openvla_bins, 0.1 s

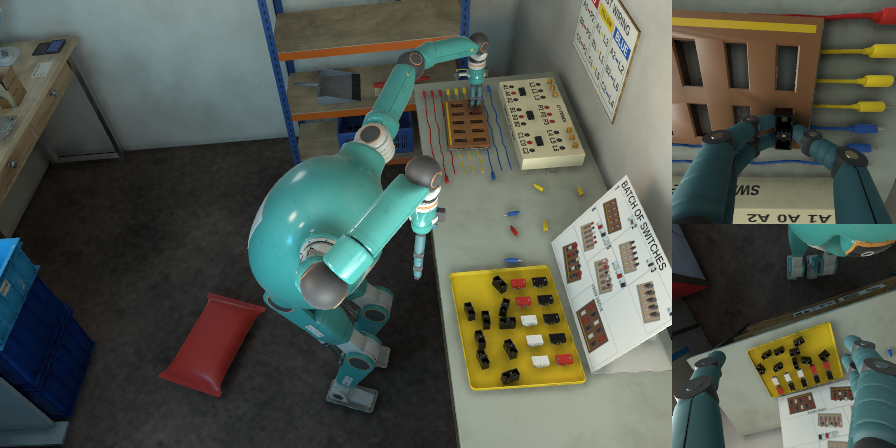R 203 53 1322, 12 66 74, 28 -74 61, 126, tips 0 -75 146, 12 74 147, -12 74 147. L 514 -461 2131, 12 67 73, 7 -74 67, 14, tips 0 16 145, 12 -16 146, -12 -16 146. Base. Camera 2188, -12 -66 -74

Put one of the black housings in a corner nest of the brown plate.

128 128 128 128 128 128 255 128 128 128 128 128 128 128 128 128 128 128 128 128 128 128 40 128 129 128 128 127 128 128 127 128 128 128 128
